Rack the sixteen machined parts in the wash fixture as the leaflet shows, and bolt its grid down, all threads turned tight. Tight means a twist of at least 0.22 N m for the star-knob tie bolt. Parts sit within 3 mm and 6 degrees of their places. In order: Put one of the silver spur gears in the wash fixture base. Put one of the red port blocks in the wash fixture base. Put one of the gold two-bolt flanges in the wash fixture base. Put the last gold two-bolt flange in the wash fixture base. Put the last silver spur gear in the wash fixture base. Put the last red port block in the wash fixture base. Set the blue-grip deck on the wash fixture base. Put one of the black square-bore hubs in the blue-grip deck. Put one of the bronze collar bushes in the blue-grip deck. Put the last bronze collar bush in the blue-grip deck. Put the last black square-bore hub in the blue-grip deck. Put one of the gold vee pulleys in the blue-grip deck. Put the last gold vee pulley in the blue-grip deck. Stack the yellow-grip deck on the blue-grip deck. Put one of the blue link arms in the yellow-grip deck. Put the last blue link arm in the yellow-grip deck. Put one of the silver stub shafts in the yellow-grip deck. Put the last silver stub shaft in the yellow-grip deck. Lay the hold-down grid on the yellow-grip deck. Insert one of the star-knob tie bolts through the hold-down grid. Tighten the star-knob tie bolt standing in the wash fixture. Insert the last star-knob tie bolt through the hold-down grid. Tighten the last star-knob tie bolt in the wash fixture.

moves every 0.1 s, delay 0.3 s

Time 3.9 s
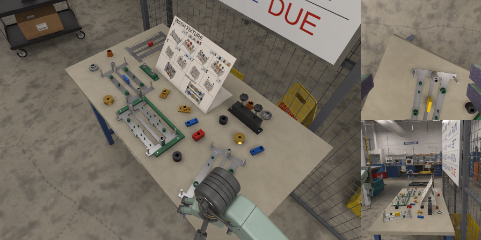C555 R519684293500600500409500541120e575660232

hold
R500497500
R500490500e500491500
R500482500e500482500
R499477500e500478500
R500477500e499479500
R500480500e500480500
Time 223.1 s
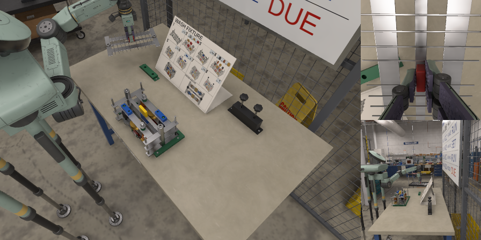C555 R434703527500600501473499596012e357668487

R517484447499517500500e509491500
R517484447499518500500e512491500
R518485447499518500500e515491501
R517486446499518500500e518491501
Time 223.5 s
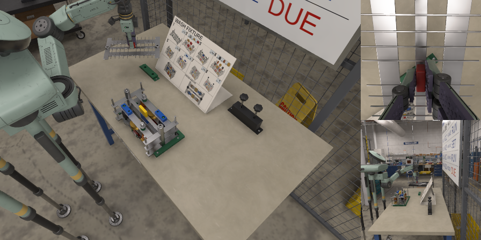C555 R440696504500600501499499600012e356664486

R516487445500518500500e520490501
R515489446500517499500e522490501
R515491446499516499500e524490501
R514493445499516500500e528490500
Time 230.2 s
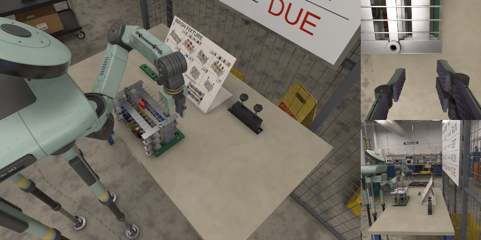C555 R494690390500600500578500563044e443653460

hold
hold
R516501508500498500500
R533502517500496500500
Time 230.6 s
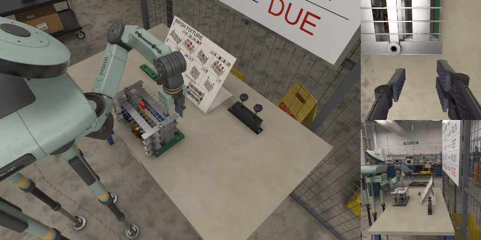C555 R494689390500600500578500563044e442653460

R547503524500493500500e515503496
R555503528500491500500e518500493
R559503531500489500500e523501491
R559504531500488499500e525502490
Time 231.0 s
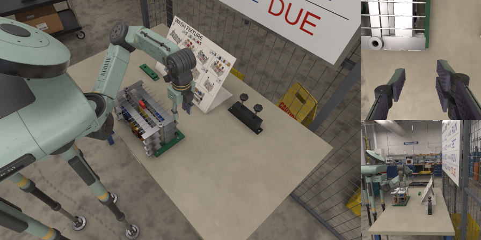C555 R503690395500600500575500566044e445655460

R559504530501488499500e527503488
R559503530501488499500e531503484
R559503530501488498500e534504481
R560504531501488498500e536506478
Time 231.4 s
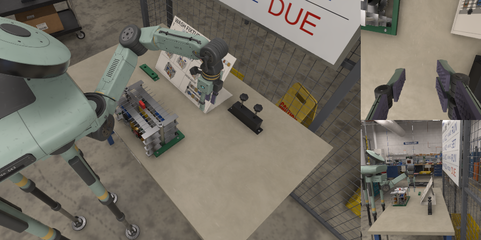C555 R529691408499600499562502578044e455655456

R559505530501489498500e539508473
R555507528501491499500e539509468
R540511520501494499500
R526515513501496498500
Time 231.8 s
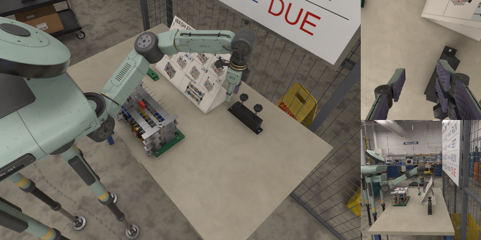C555 R555693422499600499548502588044e470658448

R512511507
R504503502
R501500500501500499500
hold
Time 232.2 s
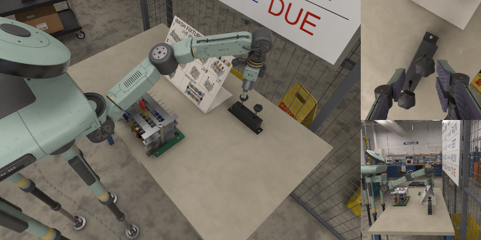C555 R570698429499600499540501592044e484662437

R500502500500499500510
R499512501500496500500
R499524502500494500500
R500528502500496500500
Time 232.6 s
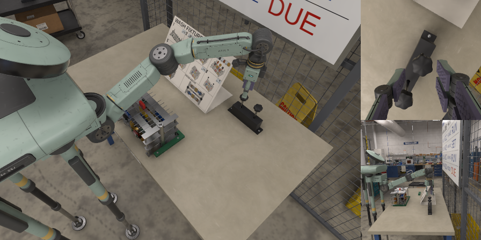C555 R571699430500600500540500592044e484663437

R500525500
R500514500e497502504
Re498498501
R500499500
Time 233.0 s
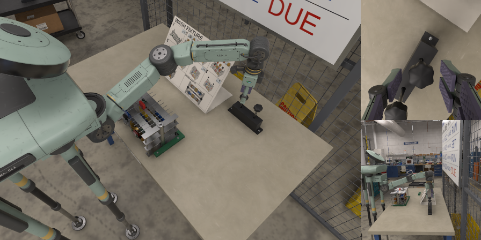C555 R570708430500600500534500594054e483667440

hold
R500501500500500500471
hold
hold
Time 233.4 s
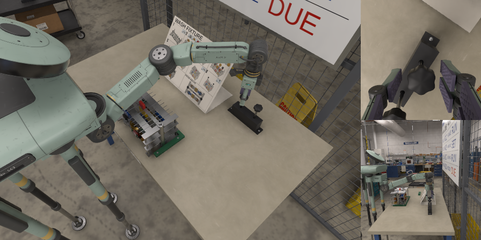C555 R570711430500600500534500594054e483668441

hold
hold
hold
hold
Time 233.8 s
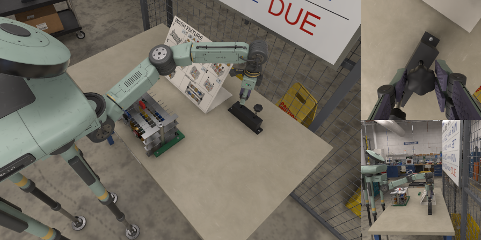C555 R570711430500600500534500594035e483668442

hold
R500497500
R500483500
R499467500
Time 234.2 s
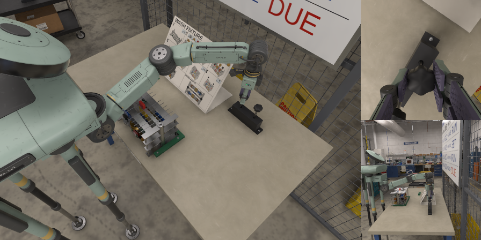C555 R570711430500600500534500594034e483668442

R497458498
R492456496500497500500e498478488
R475463488500489500500e482476505
R458470481500480500500e466477520
